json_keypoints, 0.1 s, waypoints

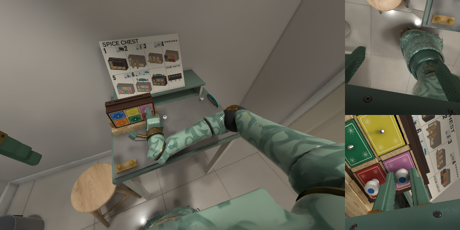R 547 -9 947, 100 8 0, 2 -17 99, 22. L 307 275 1125, 0 0 -100, 0 -100 0, 110. Base. Head -16 48. Camera 152 -21 1345, 64 -18 -74, -27 -96 0
{"right": {"points": [427.7, -18.5, 947.2, 546.9, -5.5, 926.0, 547.7, -12.5, 967.4]}, "left": {"points": [306.8, 275.0, 1245.5, 307.0, 209.7, 1125.6, 306.6, 339.7, 1125.3]}, "base": [0.0, 0.0, 0.000], "head": [-0.274, 0.840]}

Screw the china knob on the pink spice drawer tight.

{"right": {"points": [427.7, -18.3, 946.4, 546.1, 6.1, 934.2, 548.5, -23.5, 958.1]}, "left": {"points": [307.6, 274.9, 1244.9, 307.8, 209.7, 1125.1, 307.4, 339.7, 1124.8]}, "base": [-0.1, -0.3, 0.000], "head": [-0.271, 0.840]}
